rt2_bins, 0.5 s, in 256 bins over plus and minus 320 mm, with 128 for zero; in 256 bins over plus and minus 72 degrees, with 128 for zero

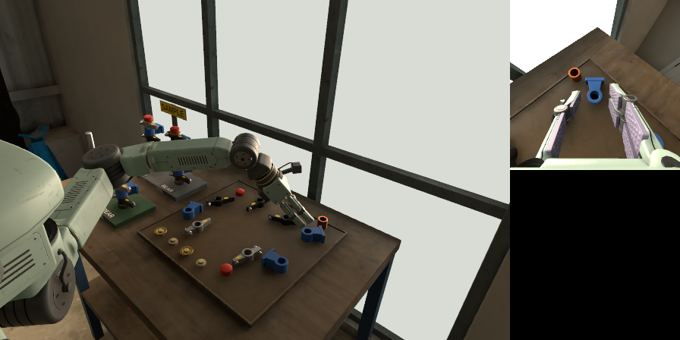R 738 -339 916, 28 -57 -77, -90 -44 0, 48. Base. Camera 0 -486 1443, 82 32 -47, 37 -93 2

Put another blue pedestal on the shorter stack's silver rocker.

0 130 123 126 128 128 128 154 128 128 128
